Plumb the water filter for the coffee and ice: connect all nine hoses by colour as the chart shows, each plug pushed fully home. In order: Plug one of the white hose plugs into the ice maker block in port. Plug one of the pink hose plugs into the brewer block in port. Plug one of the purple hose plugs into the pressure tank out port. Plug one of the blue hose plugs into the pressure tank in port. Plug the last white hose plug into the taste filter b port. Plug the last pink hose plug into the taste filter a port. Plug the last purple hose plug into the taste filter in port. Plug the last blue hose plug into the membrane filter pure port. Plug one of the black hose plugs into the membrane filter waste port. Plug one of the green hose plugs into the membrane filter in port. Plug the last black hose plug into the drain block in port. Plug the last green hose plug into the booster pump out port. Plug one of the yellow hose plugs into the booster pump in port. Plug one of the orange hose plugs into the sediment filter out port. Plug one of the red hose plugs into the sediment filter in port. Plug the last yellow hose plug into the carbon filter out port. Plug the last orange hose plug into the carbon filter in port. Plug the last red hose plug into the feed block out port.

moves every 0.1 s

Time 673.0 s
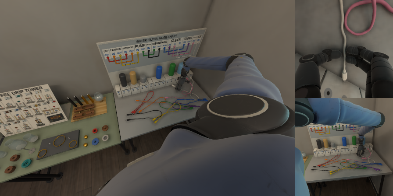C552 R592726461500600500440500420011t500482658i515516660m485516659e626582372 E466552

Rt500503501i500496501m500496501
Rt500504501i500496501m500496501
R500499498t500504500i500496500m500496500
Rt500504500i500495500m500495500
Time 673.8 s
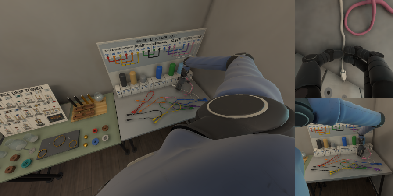C552 R592726461500600500440500420000t500487660i515509661m485510661e626582372 E466552

Ri500498499m500497499
R500499499t500508496i500496497m500496497
Rt500513493i500492494m500492494
Rt500517490i500488492m500488492
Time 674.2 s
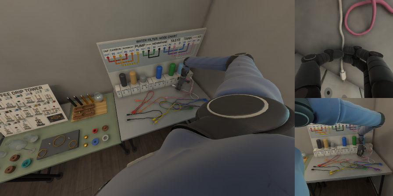C552 R592726461500600500440500420000t500487659i515507660m485507660e626582372 E466552

Rm500489493
hold
hold
hold
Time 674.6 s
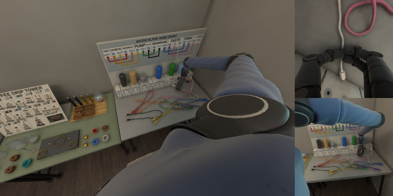C552 R592726461500600500440500420000t500488658i515506660m485506659e626582372 E466552

R500486497
R500473495500499500500m500489494
R497465492500492500500
R493464487500483500500
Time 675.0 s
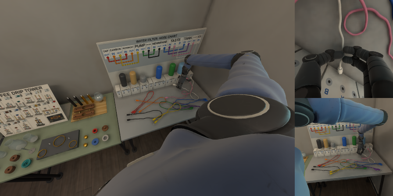C552 R592719459500600500442500419000t500488658i515506660m485506660e631577370 E466552

R486470482500476500500
R479478478499472500500t500514491
R473489478499471499500
R468499481499471500500
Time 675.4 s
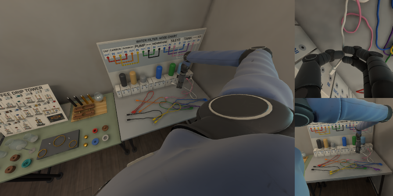C552 R583707451501600501482501402000t500489658i515506660m485505660e635571368 E466552

R467507483499470500500
R469513486499471500500
R476521489499475500500
R486528494500480500500
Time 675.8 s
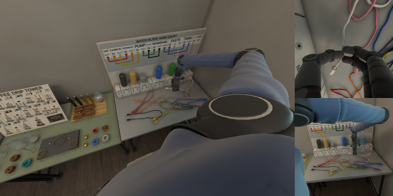C552 R571712445501600500521500402000t500489658i515506660m485505660e631575370 E466552

R492527497500488501500e486514508
R497520498500496501500e489508507
R498510499501499500500e494506503
hold
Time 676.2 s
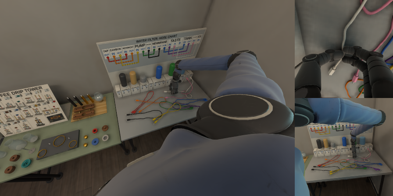C552 R568724444500600500536500407000t500489658i515506660m485505660e627579372 E466552

hold
hold
hold
R500498498
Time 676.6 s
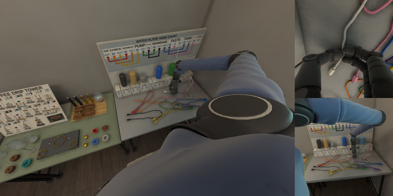C552 R568724444500600500536500407000t500489658i515506660m485505660e627579372 E466552

R500498497t500507494i500496496m500497496
R500498497t500494499i500509499m500511499
R499498497t500485500i500518500m500518500
R499498496t500483501i500519501m500520501
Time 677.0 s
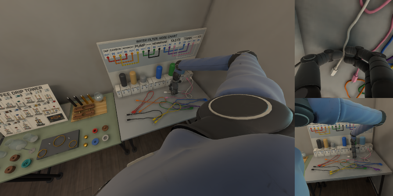C552 R568724443501600500536500407008t500483657i515514659m485514659e628579372 E466552

Rt500487501i500514501
R500498497t500495501i500506501m500506501
R499498497
R499498497t500501500
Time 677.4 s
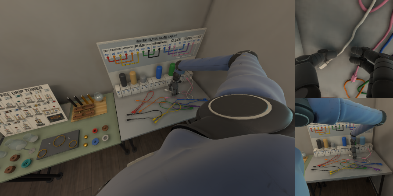C552 R568724443501600500536500407033t500471659i515527660m485527660e628578372 E466552

R499498497
R499494497
R499490498
R500485498
